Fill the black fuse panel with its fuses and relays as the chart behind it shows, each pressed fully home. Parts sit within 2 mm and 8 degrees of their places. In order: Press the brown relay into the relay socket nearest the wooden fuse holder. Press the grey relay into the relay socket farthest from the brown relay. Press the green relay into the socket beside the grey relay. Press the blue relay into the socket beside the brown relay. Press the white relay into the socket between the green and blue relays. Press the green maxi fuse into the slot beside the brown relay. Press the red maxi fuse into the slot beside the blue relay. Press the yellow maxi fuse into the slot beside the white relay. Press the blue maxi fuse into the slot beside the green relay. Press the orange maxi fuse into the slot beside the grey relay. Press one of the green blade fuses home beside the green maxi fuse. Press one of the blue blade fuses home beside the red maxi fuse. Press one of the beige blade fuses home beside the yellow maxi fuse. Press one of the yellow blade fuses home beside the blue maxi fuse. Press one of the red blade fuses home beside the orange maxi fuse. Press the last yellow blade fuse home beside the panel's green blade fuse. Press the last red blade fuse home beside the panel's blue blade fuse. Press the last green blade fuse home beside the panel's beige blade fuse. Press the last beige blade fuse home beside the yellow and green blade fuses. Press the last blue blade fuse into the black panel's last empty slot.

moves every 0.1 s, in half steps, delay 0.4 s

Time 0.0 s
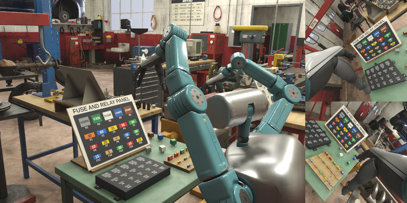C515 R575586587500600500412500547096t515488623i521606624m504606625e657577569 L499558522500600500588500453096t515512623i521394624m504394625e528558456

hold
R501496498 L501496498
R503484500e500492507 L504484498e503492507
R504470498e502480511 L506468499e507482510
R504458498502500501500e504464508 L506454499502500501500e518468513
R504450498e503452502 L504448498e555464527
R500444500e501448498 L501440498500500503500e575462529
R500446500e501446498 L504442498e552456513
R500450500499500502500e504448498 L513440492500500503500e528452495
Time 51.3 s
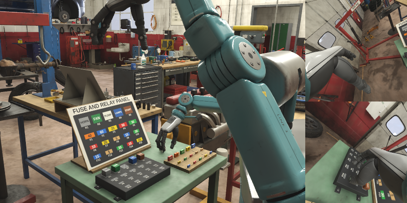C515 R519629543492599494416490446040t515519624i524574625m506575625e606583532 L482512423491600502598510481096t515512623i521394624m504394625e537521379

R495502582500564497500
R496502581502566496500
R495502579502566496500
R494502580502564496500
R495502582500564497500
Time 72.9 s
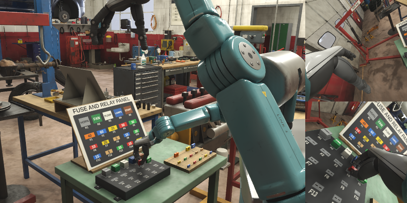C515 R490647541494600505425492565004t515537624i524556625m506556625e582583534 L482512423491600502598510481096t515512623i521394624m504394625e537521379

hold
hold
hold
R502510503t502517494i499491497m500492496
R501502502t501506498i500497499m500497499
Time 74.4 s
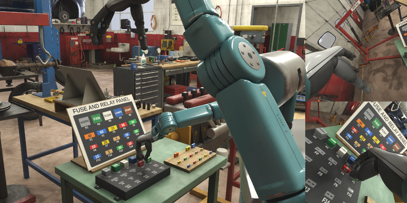C515 R495643546494600505425493565013t515533624i523561625m506561625e586582535 L482512423491600502598510481096t515512623i521394624m504394625e537521379

R582500578t500499500e559500485
R582500578e551502484
R582500578e542502486
R584500580
R582500581
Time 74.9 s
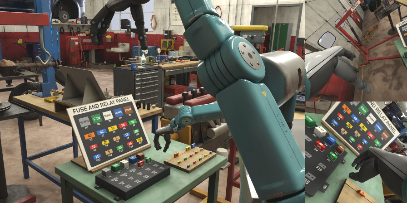C515 R516642566494600505425493565020t515529624i524565625m506564625e606581532 L482512423491600502598510481096t515512623i521394624m504394625e537521379

R581504579502498499500
R576516573
R569528563
R544538542500500500500
R519538518
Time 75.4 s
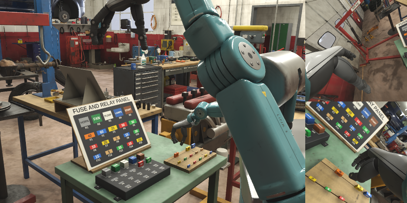C515 R540642589494600505424493565020t515529624i524565625m506564625e617581528 L482512423491600502598510481096t515512623i521394624m504394625e537521379

R504524505
hold
R500502500
hold
R500502500
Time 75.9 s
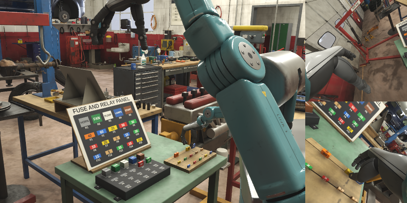C515 R550650598494600504424493565021t515529624i524565625m506564625e616583529 L482512423491600502598510481096t515512623i521394624m504394625e537521379

R497508500
R497516500500502500500t500503500i500497500m500498500
R498522501t500505500i500495500m500496500
R501522502t500505500i500495500m500496500
R500514500t500505500i500494500m500496500
R499508498t500504500i500494500m500496500
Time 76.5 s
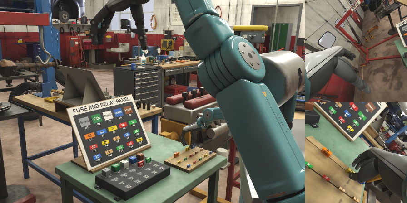C515 R550651598495600505424493565020t515529624i524565625m506564625e615583529 L482512423491600502598510481096t515512623i521394624m504394625e537521379

Rt500504500i500494500m500496500
Rt500499500i500497500m500496500
Ri499500499m500495500
R500498500t500505499i499496499m500499500
R500484500t501512496i499494498m500499498
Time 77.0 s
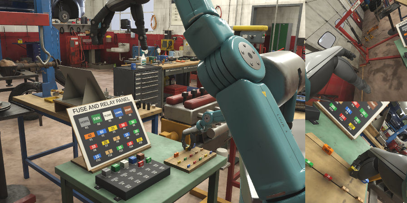C515 R550655598495600505425493566007t515535625i524556626m506558625e614583530 L482512423491600502598510481096t515512623i521394624m504394625e537521379

R499462498t502517494i499492497m500497497
R487438487t502516495i498492497m500494497e520494493
R475424474e521492491
R452436454e514490495
R436460436m499493497
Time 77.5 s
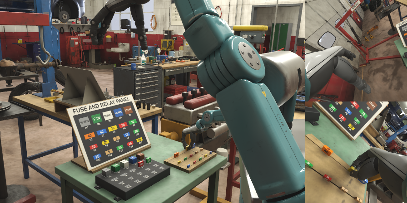C515 R550653598495600505425493566005t515536624i524555626m506557625e614583530 L482512423491600502598510481096t515512623i521394624m504394625e537521379

R424482427i498491497
R422494424
R420500422
R420500422
R420500422
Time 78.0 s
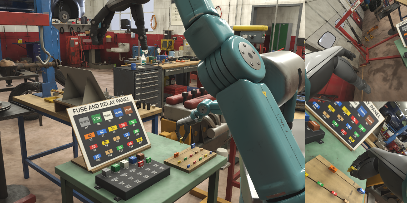C515 R536638585495600505425493566004t515537624i524555626m506557625e617580528 L482512423491600502598510481096t515512623i521394624m504394625e537521379

R422500424
R422502424
R422500424
R422500424
R420500422
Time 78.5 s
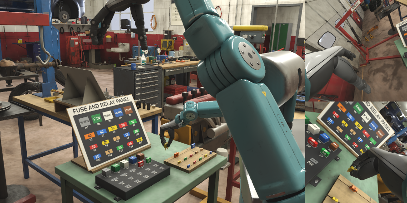C515 R518638567495600505425493566004t515537624i524555626m506556625e610580531 L482512423491600502598510481096t515512623i521394624m504394625e537521379

R420500422
R423502423
R427510428e415502494
R436522436
R456528458
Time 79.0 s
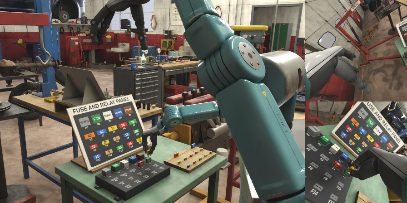C515 R497638547495600505425493566004t515537624i524555626m506556625e593582534 L482512423490600502598510481096t515512623i521394624m504394625e537521379

R480534480
R495522494
hold
R500502500
hold
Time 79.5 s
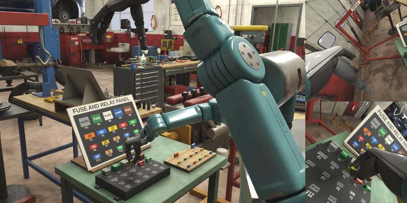C515 R481644531495600505425493566004t515537624i524555626m506556625e572584533 L482512423491600502598510481096t515512623i521394624m504394625e537521379

hold
R500502500500506500500
R500504500500512500500
R500510500
R501514502500504500500
R503510500
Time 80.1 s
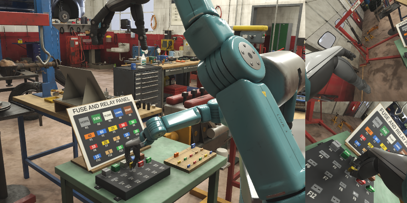C515 R481645531495600505426493567004t515537624i524555626m506556625e572584533 L482512423491600502598510481096t515512623i521394624m504394625e537521379

hold
hold
hold
R501510502t503521492i497489495m499491495
R501516502t504523491i497488495m499490495
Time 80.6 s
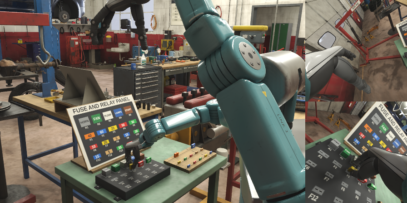C515 R481647531495600505429493570004t515537624i524555626m506556625e570585533 L482511423491600502598510481096t515512623i521394624m504394625e537521379

R503520500m500490495
R503522500
R503526500
R503528500m499490495
R504526502
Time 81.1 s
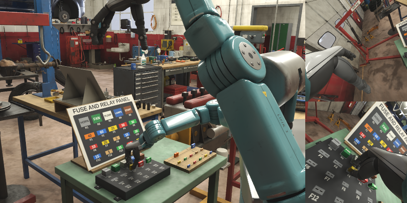C515 R481648531494600505429492570003t515537624i524554626m506556625e570585532 L482511423491600502598510481096t515512623i521394624m504394625e537521379

hold
R503520500
hold
R503518500t503518494i498491497m499492497
R501510502t501506498i499497499m500497499
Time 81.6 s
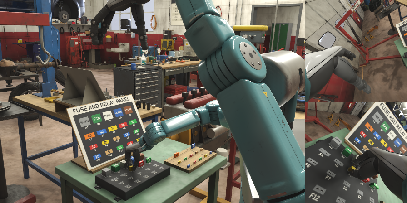C515 R481649531494600505429492570003t515537624i524554626m507556624e570586532 L482511423491600502598510481096t515512623i521394624m504394625e537521379

R500502503t500499500i500501500m500501500
R500498503t500499500i500501500
R500494503t500499500i500502500m500502500
R502480503t500498500i500502500m500502500
R506466508t500495500i500507500m500506500
R529464528t500495499m500504500
R552474551500498500500t500499500i500503500m500501501
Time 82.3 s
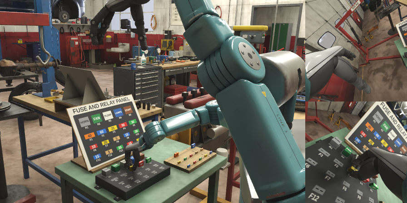C515 R481649531495600505429493570007t515534625i524556626m506557625e570586532 L482512423491600502598510481096t515512623i521394624m504394625e537521379

R569486568t500498500i500503500m500503501
R574494574500498500500m500503500
R574498574
R574500574500498500500
R574500574
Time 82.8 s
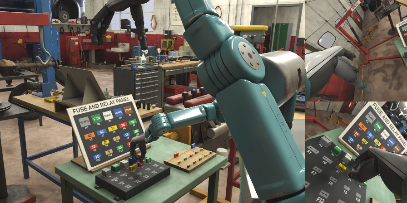C515 R489642539495600505428493569017t515530624i524562626m507562625e578584534 L482512423491600502598510481096t515512623i521394624m504394625e537521379

R576500576500498500500
R576502576e560498487
R576502573499498498500
R574500574
R576500576500498500500
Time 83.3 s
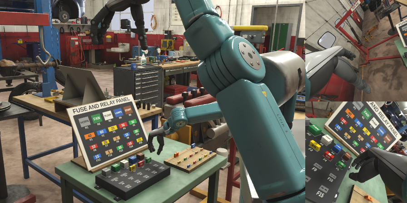C515 R508641559494600505427492568021t515529624i524564626m507565625e599581534 L482512423491600502598510481096t515512623i521394624m504394625e537521379

R574500574
R574500574
R574500574500498500500
R577500574
R576500576502498499500e506514498
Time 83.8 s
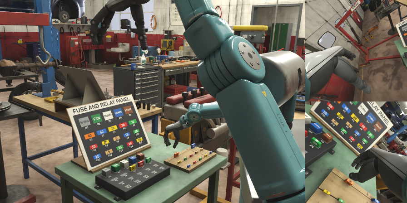C515 R530642580495600504426493567021t515529624i524564626m507565625e614579530 L482512423491600502598510481096t515512623i521394624m504394625e537521379

R574504574502498499500
R565518566
R555534556500498500500
R535538536
R515536516
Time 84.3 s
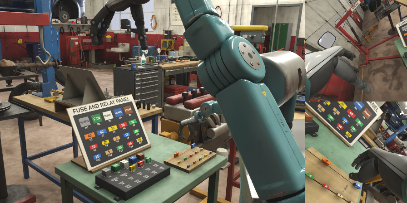C515 R548642598495600504425493566021t515529624i524564626m507565625e617580529 L482512423491600502598510481096t515512623i521394624m504394625e537521379

R504522505502500499500
hold
hold
hold
hold
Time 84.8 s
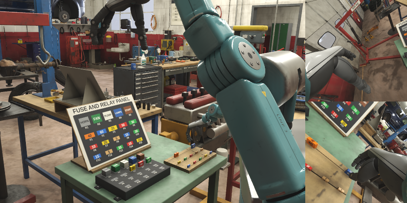C515 R558650608494600504424493565021t515529624i524564626m507565625e612584530 L482512423491600502598510481096t515512623i521394624m504394625e537521379

R499502498
hold
R499502498
hold
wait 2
R500508500
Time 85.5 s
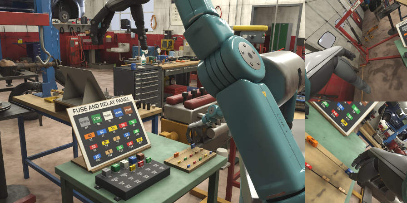C515 R558650608495600505425493565021t515529624i524564626m507565625e611584531 L482512423491600502598510481096t515512623i521394624m504394625e537521379

R501516502t500504500i500496499m500498500
R501518502t500506500i500493499m500495500
R501518502
R500514500500502500500t500505500i499496500m500495500
R500508500t500505500i499496500m500495500
Rt500505500i500496500m500495500
Rt501500500i500501500m500495500
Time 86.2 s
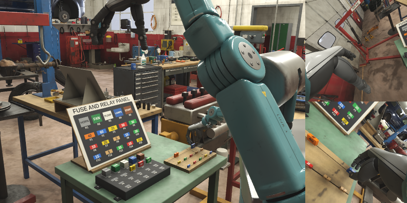C515 R558653608495600504424493565015t515532625i524561625m507563625e610585531 L482512423491600502598510481096t515512623i521394624m504394625e537521379

R500502500t501504498i500499499m500499499
R500500500t501510497i499496499m499497498
R499482498t501516495i499493498m499495497
R498460497t501515495m499494497
R487436487t501515495i498492497m500493497
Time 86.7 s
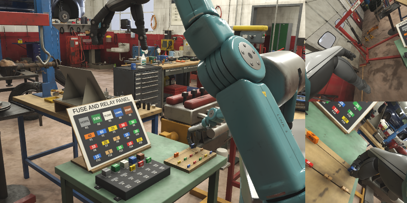C515 R558655608495600505425493566007t515535625i524557625m507556626e610585531 L482512423491600502598510481096t515512623i521394624m504394625e537521379

R474422472
R454432452
R435456434
R423480423
R421494420e500494500
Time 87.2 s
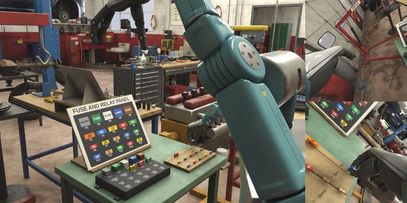C515 R557647607495600504425493566004t515537624i524556625m506557625e613583530 L482512423491600502598510481096t515512623i521394624m504394625e537521379

R419500421e491500504
R419500421e480502507
R421500420
R421500420
R421500420
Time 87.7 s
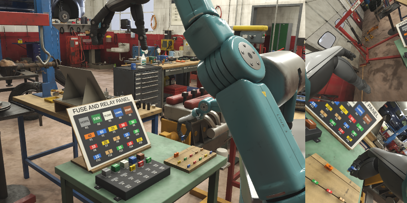C515 R541637590495600505425493566004t515537624i524556625m507557625e617579528 L482512423491600502598510481096t515512623i521394624m504394625e537521379

R421500420
R421500420
R421502420
R419500421
R419500421
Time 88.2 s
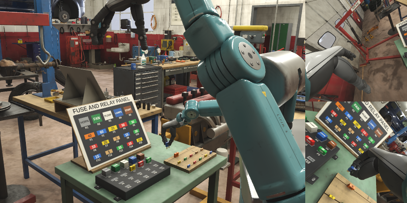C515 R520637569495600505425493566004t515538624i524556625m507557625e610579531 L482512423491600502598510481096t515512623i521394624m504394625e537521379

R421500420
R421500420
R421500420e410506494
R422504421e407504488
R426512426e411508483
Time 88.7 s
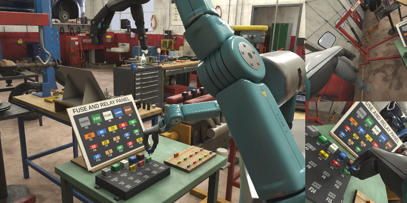C515 R496637546495600504425493566004t515538624i524556625m507557625e588582535 L482512423491600502598510481096t515512623i521394624m504394625e537521379

R436528433e420514478
R460538458
R481538482
R496524495
hold
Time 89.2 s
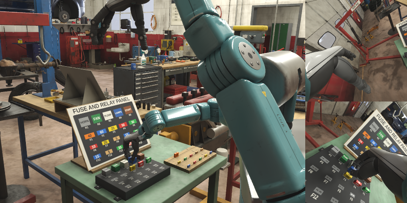C515 R476639525495600504425493566004t515538624i524556625m507557625e565585531 L482512423491600502598510481096t515512623i521394624m504394625e537521379

R500500500
hold
hold
R501502502500502500500
R503504500500504500500
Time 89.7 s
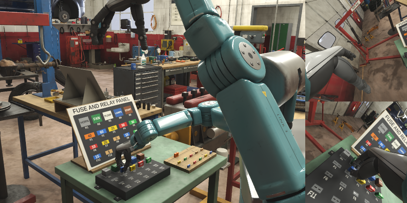C515 R472645521495600504425493566004t515538624i524556625m507557625e561587530 L482512423491600502598510481096t515512623i521394624m504394625e537521379

R502508499
R502512499
R500510500
hold
hold
R501510502t502517494i498491497m499491496
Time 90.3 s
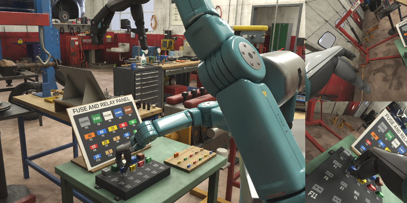C515 R473646521495600505426493567004t515538624i524556625m507557625e561587530 L482512423491600502598510481096t515512623i521394624m504394625e537521379

R503516500t503522491i498488495m499489494
R503522500
R503524500
R503526500t503523491
R503530500
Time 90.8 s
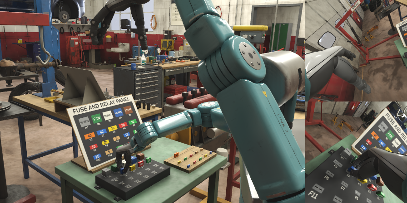C515 R473647521494600505426493567003t515538624i524556625m507556625e561588530 L482512423491600502598510481096t515512623i521394624m504394625e537521379

R503528500
R503522500
hold
hold
R501512502t501512496i498495498m499495498
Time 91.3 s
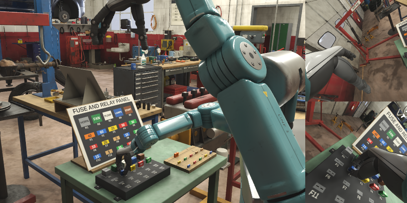C515 R473649521494600505426492567003t515538624i524555625m507556624e561589529 L482511423490600502598510481096t515512623i521394624m504394625e537521379

R498502501t500501500i500499500m500499500
R498498501t500499500i500501500m500501500
R498494501t500499500i500501500m500501500
R502480503t500499500i500502500m500502500
R510464510t500498500i500503500m500503500
R536464533t500495499i500505500m500505500
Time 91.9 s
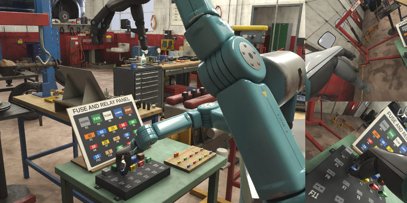C515 R473649521495600505426493567005t515536625i524556625m507557625e561589529 L482512423491600502598510481096t515512623i521394624m504394625e537521379

R562476558t500498499i500502500m499501500
R577488574500498500500t500496499i500505500m499504500
R582494578t500497500
R582498578
R584500580
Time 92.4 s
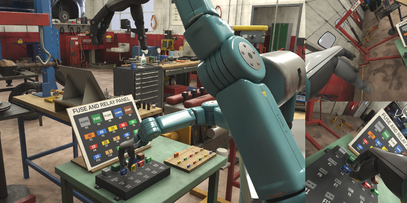C515 R478643526495600505426493567014t515532624i524561625m507561625e565586531 L482512423491600502598510481096t515512623i521394624m504394625e537521379

R584502580500498500500
R584500580
R582500578
R582500578499498498500e567492486
R584502580
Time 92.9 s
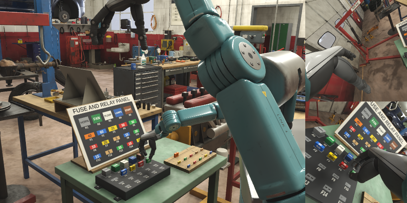C515 R501641549494600505425493566021t515529624i524565625m506564625e595582534 L482512423491600502598510481096t515512623i521394624m504394625e537521379

R581504579
R577516574
R567528565500498500500
R544538542
R520540520
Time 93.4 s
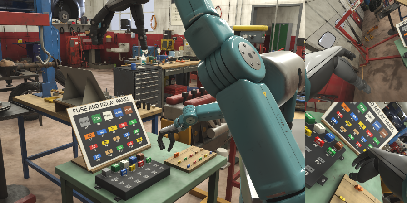C515 R521642567495600504424493565021t515529624i524565625m506564625e609579531 L482512423491600502598510481096t515512623i521394624m504394625e537521379

R504526505
hold
hold
hold
R500510500500502500500
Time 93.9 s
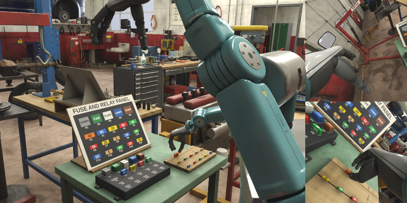C515 R533650579495600504424493564021t515529624i524565625m506564625e614578529 L482512423491600502598510481096t515512623i521394624m504394625e537521379

R500518500500504500500t501502500i499498500m500498500
R500522500t501505500i499496500m500496500
R500520500i500496500
R500516500t500504500i500496500m500496500
R500508500t500503500i500496500m500496500
R500502500t500503500i500495500m500496500
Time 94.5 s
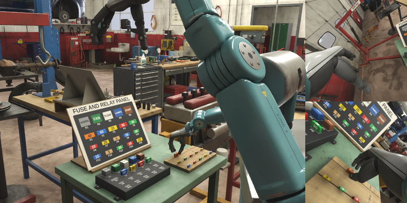C515 R533652579495600504425493565020t515529624i524565625m506564625e613578530 L482512423491600502598510481096t515512623i521394624m504394625e537521379

Rt500503500i500495500m500496500
Rt500499500i500495500m500496500
R500498500t500502499i500499499m500499499
R500482500t501508497i499497498m500498498
R499462498t501515496i499496498m500496498
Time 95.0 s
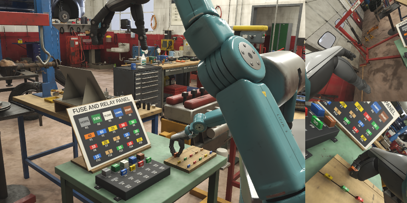C515 R533655579495600504425493566008t516535624i524558625m506558625e612579530 L482512423491600502598510481096t515512623i521394624m504394625e537521379

R487438487t501515495i499495498m499495498
R471426472t501513496i499494498e512502496
R451438452i498493498m499493497
R433460435
R423482426
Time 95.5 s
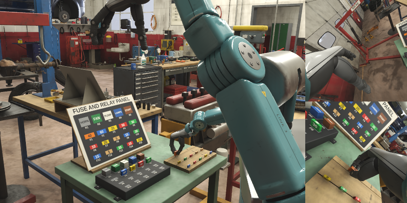C515 R533650579495600504425493566004t516537624i524556625m507557625e614578530 L482512423491600502598510481096t515512623i521394624m504394625e537521379

R420494425
R422500424
R420500422
R420500422
R420502422
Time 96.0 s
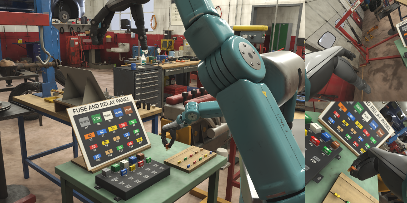C515 R519638566495600504425493566004t515537624i523556625m506556625e610579531 L482512423491600502598510481096t515512623i521394624m504394625e537521379

R422502424
R422500424
R422500424e410508494
R420500422
R420498422
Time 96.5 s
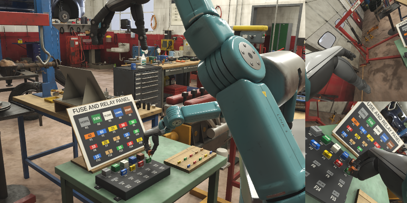C515 R497638544495600504425493566004t515537624i523556625m506556625e588583535 L482512423491600502598510481096t515512623i521394624m504394625e537521379

R423502423
R427512428
R433522435
R457530457501500502500
R480532480
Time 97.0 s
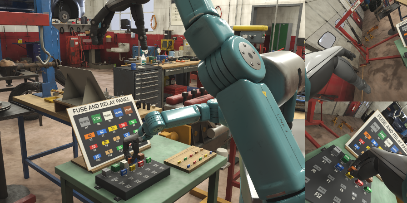C515 R476638523495600504425493566004t515537624i523556625m506556625e563585531 L482512423491600502598510481096t515512623i521394624m504394625e537521379

R495522496e492502496
R499508498
hold
hold
hold
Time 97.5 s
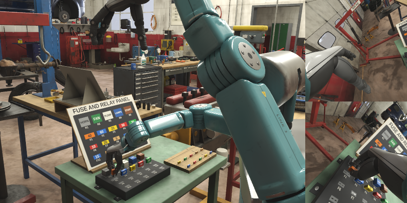C515 R464644512495600505425493566004t515537624i523556625m506556625e551589525 L482512423491600502598510481096t515512623i521394624m504394625e537521379

hold
R501500502
hold
hold
hold
R500500497
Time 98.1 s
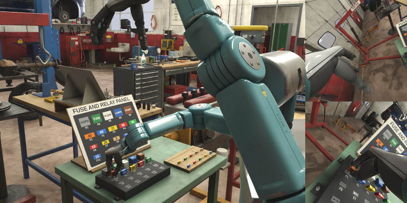C515 R464645512494600505425493566004t515537624i523556625m506556625e551588525 L482512423491600502598510481096t515512623i521394624m504394625e537521379

hold
R500502497
R499506498
R500510500
R500512500
R501508502
R502506499
